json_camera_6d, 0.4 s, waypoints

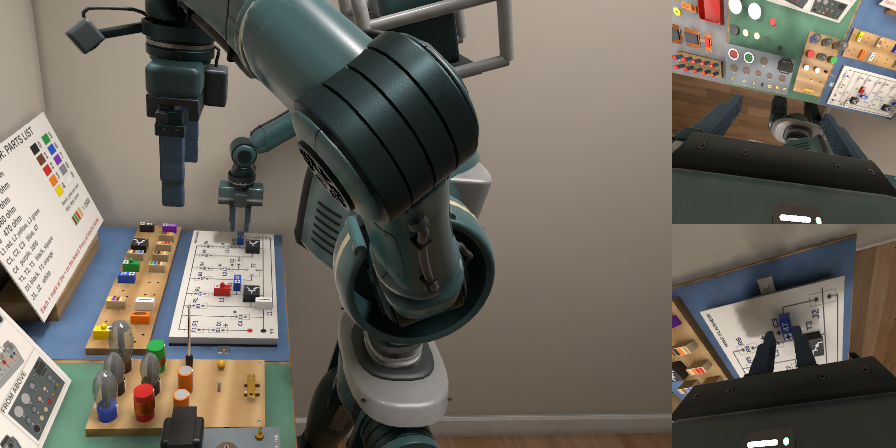R -255 6 1358, -13 88 46, 98 5 17, 25. L -166 -57 554, -13 88 45, -13 -47 87, 110. Base. Camera 724, 13 -88 -45
{"right": {"position": [-0.255, 0.006, 1.358], "rotation": [-0.126, -0.473, 0.872, 0.984, 0.054, 0.172], "gripper": 0.025}, "left": {"position": [-0.166, -0.057, 0.554], "rotation": [-0.984, -0.054, -0.171, -0.127, -0.468, 0.875], "gripper": 0.110}, "base": [0.000, 0.000, 0.000]}

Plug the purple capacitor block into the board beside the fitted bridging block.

{"right": {"position": [-0.400, -0.033, 1.353], "rotation": [-0.127, -0.472, 0.872, 0.984, 0.052, 0.172], "gripper": 0.048}, "left": {"position": [-0.166, -0.057, 0.554], "rotation": [-0.984, -0.055, -0.171, -0.126, -0.468, 0.875], "gripper": 0.110}, "base": [0.000, 0.000, 0.000]}
